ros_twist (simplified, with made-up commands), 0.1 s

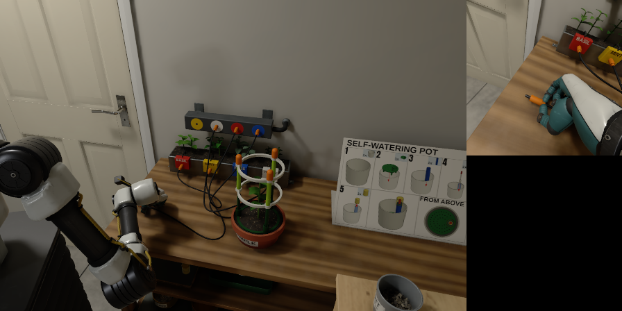R 398 -319 3, 15 31 -94, 91 -42 0, 0, tips 18 35 106, 19 53 108, 6 44 66, -10 41 59, -21 41 53. Base. Camera -556 -493 823, 83 -13 -54, -15 -99 0

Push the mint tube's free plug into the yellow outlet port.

twist: {linear: {x: 0.036, y: -0.048, z: 0.131}, angular: {x: -0.23, y: 0.05, z: -0.27}}
gripper: {position: 0.000}
thumb: {thumb_x: 0.000, thumb_y: 0.000, thumb_z: 0.000}
index: {index_x: 0.000, index_y: 0.000, index_z: 0.000}
middle: {middle_x: 0.000, middle_y: 0.000, middle_z: 0.000}
ring: {ring_x: -0.010, ring_y: 0.006, ring_z: -0.011}
little: {little_x: 0.000, little_y: 0.000, little_z: 0.000}
cmd_vel: {linear: {x: 0.000, y: 0.000}, angular: {z: 0.00}}
